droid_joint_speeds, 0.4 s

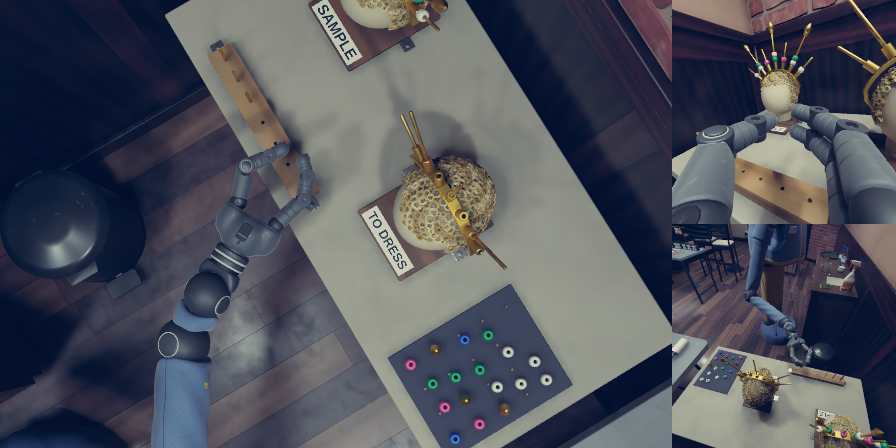R joints -2 26 -1 91 33 -10 122, 815 -669 134, 84 -54 4, -52 -83 -18, 17, tips 0 -21 177, 15 19 178, -15 19 178. Torso joints 786. Base. Camera 575 -757 1520, 9 1 -100, -2 -100 -1

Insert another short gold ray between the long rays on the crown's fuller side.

[0.16, 0.00, -0.26, -0.26, -0.16, 0.16, -0.15, 0.89, 0.000, 0.000, 0.000, 0.000, 0.000, 0.000, 0.000, 0.000, 0.000, 0.000, 0.000, 0.000, 0.000]
